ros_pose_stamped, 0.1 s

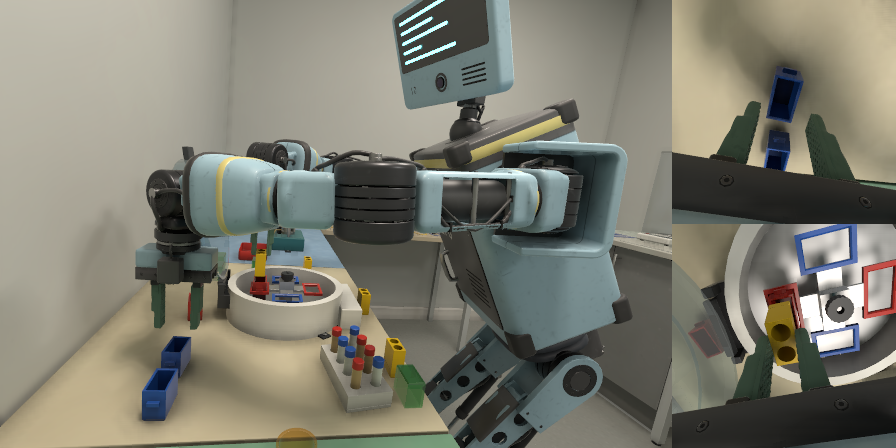R 559 33 154, 0 0 -100, -98 -17 0, 22. L 641 282 90, 0 0 -100, -100 -9 0, 44. Base. Camera 415 819 366, -3 -99 -17, -99 1 10
right_pose: {position: {x: 0.5585, y: 0.0326, z: 0.1545}, orientation: {x: 0.766, y: -0.643, z: 0.000, w: 0.001}}
right_gripper: {position: 0.0223}
left_pose: {position: {x: 0.6414, y: 0.2821, z: 0.0901}, orientation: {x: 0.737, y: -0.676, z: -0.002, w: 0.001}}
left_gripper: {position: 0.0443}
base: {forward: 0.0000, left: 0.0000, turn_left: 0.000}

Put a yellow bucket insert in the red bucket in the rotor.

right_pose: {position: {x: 0.5574, y: 0.0327, z: 0.1504}, orientation: {x: 0.766, y: -0.643, z: 0.004, w: -0.001}}
right_gripper: {position: 0.0136}
left_pose: {position: {x: 0.6412, y: 0.2823, z: 0.0903}, orientation: {x: 0.737, y: -0.676, z: -0.002, w: 0.001}}
base: {forward: 0.0000, left: -0.0001, turn_left: 0.000}
